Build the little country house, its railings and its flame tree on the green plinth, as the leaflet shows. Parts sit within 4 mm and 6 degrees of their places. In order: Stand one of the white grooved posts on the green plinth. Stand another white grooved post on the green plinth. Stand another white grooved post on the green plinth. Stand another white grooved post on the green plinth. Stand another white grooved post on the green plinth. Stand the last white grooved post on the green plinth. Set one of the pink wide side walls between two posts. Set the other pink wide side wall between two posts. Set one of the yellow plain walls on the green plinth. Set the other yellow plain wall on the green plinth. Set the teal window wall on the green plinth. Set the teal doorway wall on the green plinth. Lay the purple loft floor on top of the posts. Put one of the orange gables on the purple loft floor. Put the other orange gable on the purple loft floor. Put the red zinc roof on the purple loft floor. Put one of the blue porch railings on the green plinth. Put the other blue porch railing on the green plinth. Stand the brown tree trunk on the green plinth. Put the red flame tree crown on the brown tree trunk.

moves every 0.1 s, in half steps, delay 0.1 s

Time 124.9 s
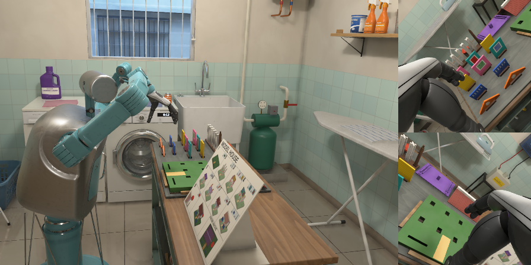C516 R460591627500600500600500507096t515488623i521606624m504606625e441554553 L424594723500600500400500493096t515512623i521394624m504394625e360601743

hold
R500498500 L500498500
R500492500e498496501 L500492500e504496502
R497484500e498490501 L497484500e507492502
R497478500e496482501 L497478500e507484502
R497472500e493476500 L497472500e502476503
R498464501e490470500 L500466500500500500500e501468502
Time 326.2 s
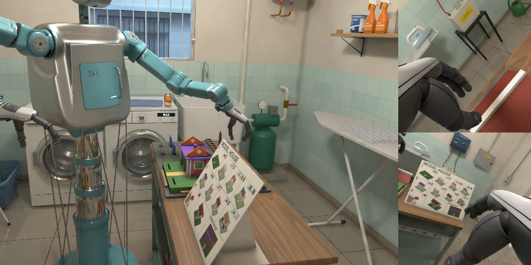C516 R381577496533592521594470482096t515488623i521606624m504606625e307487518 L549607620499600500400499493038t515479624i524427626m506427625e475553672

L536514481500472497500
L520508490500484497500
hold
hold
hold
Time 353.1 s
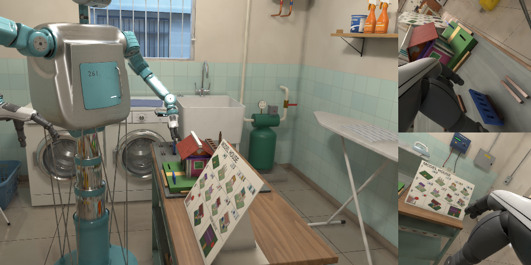C516 R382576496533592521594470482096t515488623i521606624m504606625e307487518 L469637702513599503480500598061t515505625i515402625m506456574e414541747

hold
L500512500t500496500i500504500
L500522500499500498500i500505500
L499528498t500496500
L499528498t500496500i500504500
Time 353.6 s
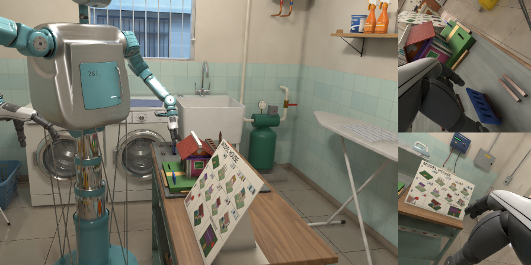C516 R381576496533592521594470482096t515488623i521606624m504606625e307487518 L469639702514599503480500598056t515502625i515405626m506456574e414543746

L502522499t500496500i500504500
L500516500i500504500
Lt500497500i500504500
Lt500497500i500504500
L500500500t500497500i500504500
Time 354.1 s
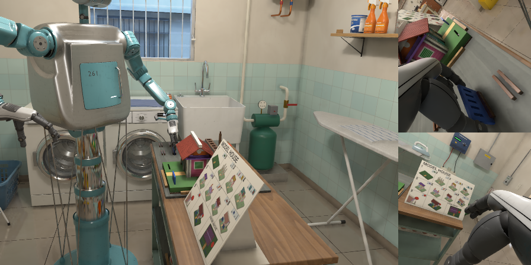C516 R381576496533592521594470482096t515488623i521606624m504606625e307487518 L469645702514599502480501598048t515497625i515411626m506456574e413548744

Lt500497500i500504500
hold
Lt500493500i500508500m500500497
Lt500488500i501511500
Li501511500m500500497
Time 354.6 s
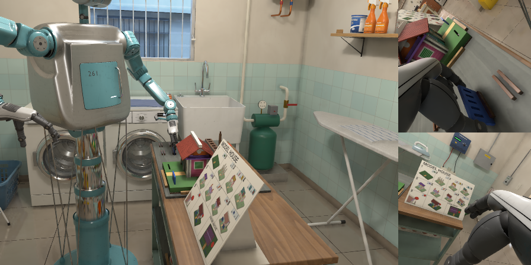C516 R381576496533592521594470482096t515488623i521606624m504606625e307487518 L469645702514599502480501598045t515495625i515414625m506456572e413548744

Lt500487500i501512500m500500497
Lm500500497
L500498500t501488500m500500497
L500484500m500500497
L500468497
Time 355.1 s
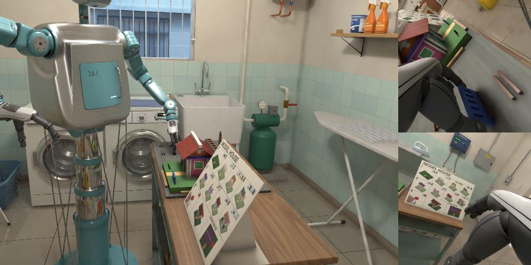C516 R381576496533592521594470482096t515488623i521606624m504606625e307487518 L469644702514599502480500598044t515494625i515414626m506456568e413548744

L501464484m500500497e516464518
L498470467e527464517
L495476439m500500497e541470512
L491482417e557480503
L485486406e531510492
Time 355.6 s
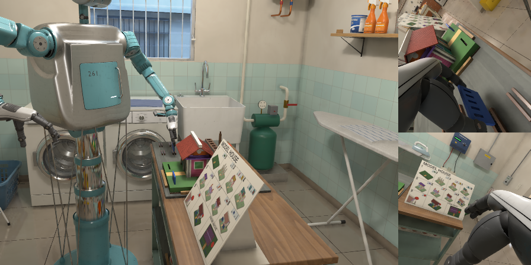C516 R381576496533592521594470482096t515488623i521606624m504606625e307487518 L469636692514599503480500598044t515494625i515415626m506456564e419540748

L484488405m500499499e481554477
L485490402e455580463
L486490401e459584451
L491490400e470582443
L495492399e482578436
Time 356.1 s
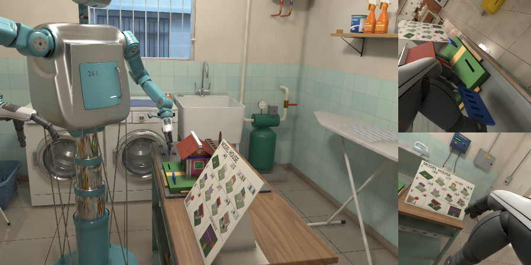C516 R381576496533592521594470482096t515488623i521606624m504606625e307487518 L465633663514599503480500598045t515494625i515415626m506455563e414558737

L499494398e495574429
L505496399e504568425
L514498408
L518502420
L516512444
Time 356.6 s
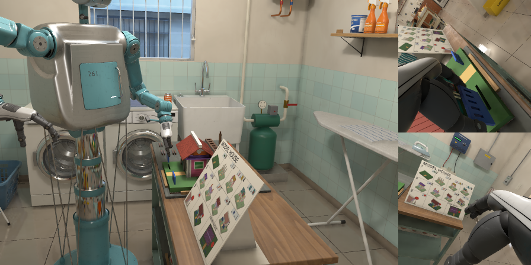C516 R381576496533592521594470482096t515488623i521606624m504606625e307487518 L467632638514599503480500598045t515494625i515415626m506455563e416575718

L509518468
L503514488
hold
hold
L501508502498500501500
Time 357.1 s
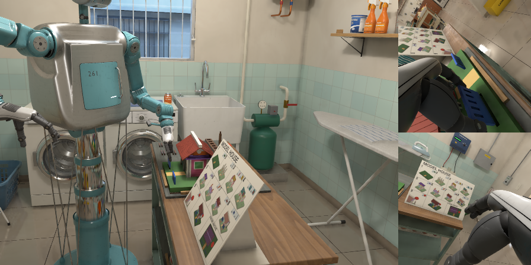C516 R381576496533592521594470482096t515488623i521606624m504606625e307487518 L468635633514599502480500598045t515494625i515415626m506455563e418577713

L501514502
L501512502
L498508501
L498508501
L500508500
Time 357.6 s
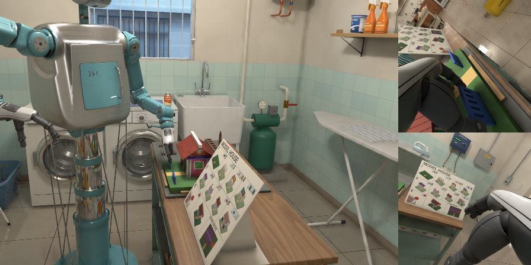C516 R381576496534592521594470482096t515488623i521606624m504606625e307487518 L468638634513599502480501598045t515494625i515414626m506455563e418577713

hold
hold
hold
L500512500
L498522501499500498500
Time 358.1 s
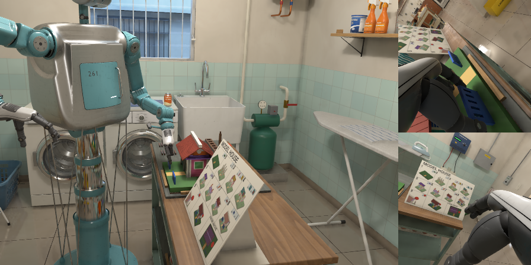C516 R381576496534592521594470482096t515488623i521606624m504606625e307487518 L468639634513599502480501598045t515494625i515414626m506455563e418577713

L500522500
L500516500
L500510500
hold
hold
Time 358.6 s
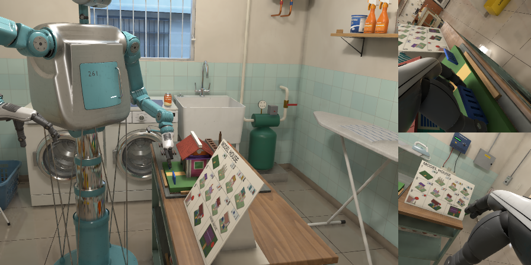C516 R381576496534592521594470482096t515488623i521606624m504606625e307487518 L468643634514599501480502598045t515494625i515414626m506455563e418577713

Lt501491500i500509500
Lt500497500i500503500
Lt500501500i500499500
Lt500501500i500499500
Lt500502500i500498500
Lt500502500i500498500
Lt500506500i500493500m500500502
Lt500505500m500501506
Li500495500m500502507
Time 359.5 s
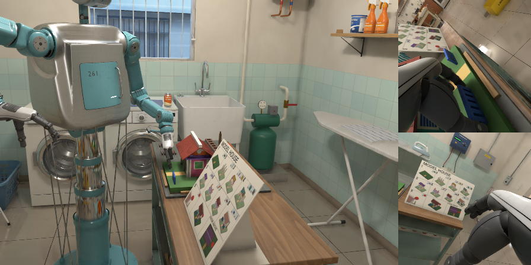C516 R381576496534592521594470482096t515488623i521606624m504606625e307487518 L468643634514599501480502598053t515500625i515408626m506455564e418577712

Lm500501507
Lm500500506
L500498500
hold
L500498500m500500501
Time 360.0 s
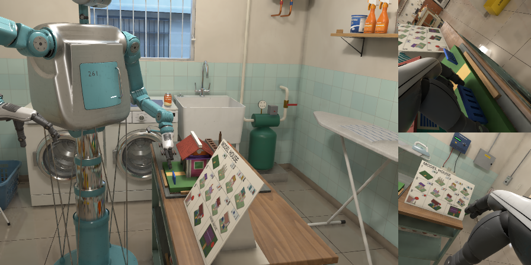C516 R381576496533592521594470482096t515488623i521606624m504606625e307487518 L468643634514599501480502598056t515502625i515405626m506457573e418577713

Lm500500501
hold
hold
L500482500t500495500i500504500
L500462500t500489500i500510500
L500446500500496500500t500489500i500510500
